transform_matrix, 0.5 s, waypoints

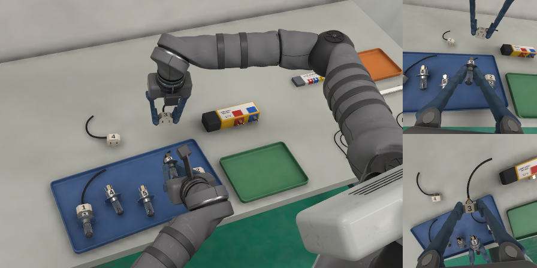R 585 -422 119, 14 -15 -98, -75 -66 -1, 34. L 484 -303 93, 64 -53 -56, -66 -75 -4, 15. Camera 114 359 1056, 29 -61 -74, -86 -50 8
right matrix: 0.647 -0.750 0.137 0.585 -0.736 -0.661 -0.146 -0.422 0.200 -0.007 -0.980 0.119; gripper: 0.034
left matrix: 0.401 -0.656 0.639 0.484 -0.393 -0.754 -0.527 -0.303 0.827 -0.040 -0.560 0.093; gripper: 0.015

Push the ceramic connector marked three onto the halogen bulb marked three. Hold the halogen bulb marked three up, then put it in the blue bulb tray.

right matrix: 0.651 -0.752 0.105 0.561 -0.743 -0.660 -0.114 -0.380 0.155 -0.003 -0.988 0.135; gripper: 0.000
left matrix: 0.436 -0.753 0.494 0.506 -0.505 -0.658 -0.558 -0.316 0.745 -0.006 -0.667 0.115; gripper: 0.000
